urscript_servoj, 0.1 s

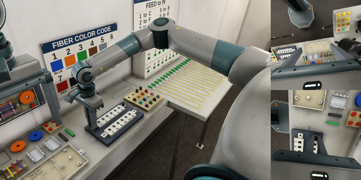R joints 96 13 -109 88 -84 73 -18, 624 -7 39, 0 0 -100, 100 2 0, 14. L joints 125 53 -98 122 119 -96 70, 454 261 316, 0 0 -100, 0 100 0, 128. Torso joints 750. Base. Camera 98 319 627, 54 -63 -56, -76 -65 0
servoj([1.6707, 0.2312, -1.9000, 1.5363, -1.4600, 1.2656, -0.3194]) # right
rq_move(228) # right
servoj([2.1846, 0.9230, -1.7035, 2.1363, 2.0716, -1.6761, 1.2169]) # left
rq_move(0) # left
set_torso([0.750])
set_base([0.000, 0.000, 0.0000])

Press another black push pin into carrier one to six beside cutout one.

servoj([1.6704, 0.2302, -1.9001, 1.5345, -1.4587, 1.2671, -0.3206]) # right
rq_move(195) # right
set_base([0.000, 0.000, 0.0001])
